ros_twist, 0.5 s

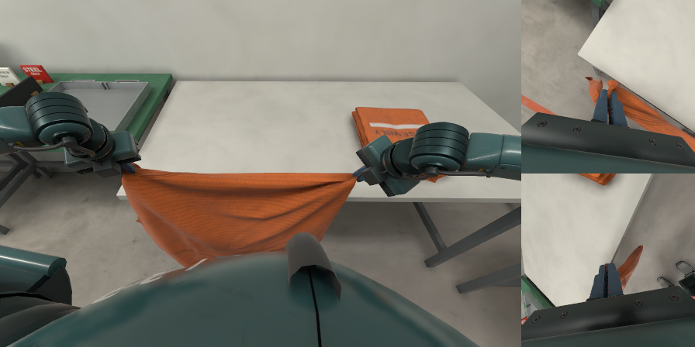R 472 -165 978, 45 17 -88, -60 -66 -44, 4. L 378 380 998, 33 19 -93, 51 -86 1, 5. Base. Head 10 50. Camera 105 14 1379, 63 11 -77, 17 -98 0

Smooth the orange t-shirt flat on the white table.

right_twist: {linear: {x: 0.006, y: 0.006, z: -0.121}, angular: {x: 0.00, y: 0.03, z: 0.00}}
right_gripper: {position: 0.001}
left_twist: {linear: {x: 0.010, y: 0.009, z: -0.138}, angular: {x: 0.04, y: -0.09, z: -0.01}}
left_gripper: {position: 0.007}
cmd_vel: {linear: {x: 0.000, y: 0.000}, angular: {z: 0.000}}
head: {pan: 0.00, tilt: 0.00}
